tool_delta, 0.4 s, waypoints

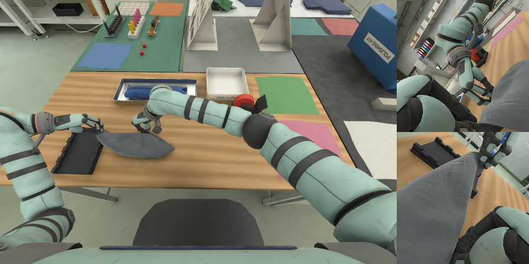R -208 502 298, -3 99 -10, -98 -1 19, 0, tips 13 31 105, 18 41 105, 5 43 106. L -338 432 267, 39 90 18, -82 43 -38, 0, tips 9 -33 105, 16 -41 105, 4 -42 106. Base. Head 0 52. Camera 1348, 0 86 51, 100 0 0

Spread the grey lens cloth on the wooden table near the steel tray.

R491498487t503528487i498482491m499491495 L499501501501501501500t506480492i500514494m500507496 B500500500
